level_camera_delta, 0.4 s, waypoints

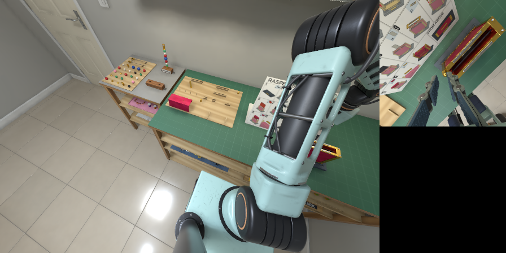R 559 534 309, 1 100 1, 53 0 -85, 23. Base. Camera 721, 0 85 52, 100 0 0

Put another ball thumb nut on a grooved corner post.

R430488550500428500500 B500500500
